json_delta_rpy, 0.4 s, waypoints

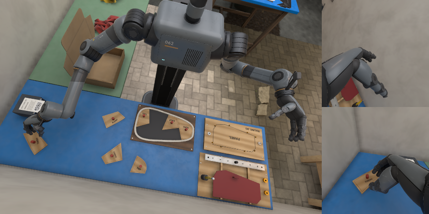R 545 -659 104, 52 -6 -85, -14 -99 -1, 29, tips 16 24 124, 26 69 125, 6 70 125, -13 40 67. L 393 426 490, 85 -52 -11, -52 -85 2, 96, tips 17 13 122, 29 -106 123, 6 -107 125, -18 -107 121. Base. Camera 625 -86 992, -39 6 -92, -16 98 13

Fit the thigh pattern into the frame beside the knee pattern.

{"right": {"position": {"x": 23.5, "y": -43.5, "z": -14.3}, "rotation": {"roll": -0.4, "pitch": -0.4, "yaw": -3.2}, "thumb": {"thumb_x": 0.1, "thumb_y": -0.5, "thumb_z": -0.3}, "index": {"index_x": -0.3, "index_y": 0.0, "index_z": 0.0}, "middle": {"middle_x": 0.0, "middle_y": 0.4, "middle_z": -0.7}, "ring": {"ring_x": -0.2, "ring_y": 0.0, "ring_z": -0.7}}, "left": {"position": {"x": 0.6, "y": 0.3, "z": -0.1}}}
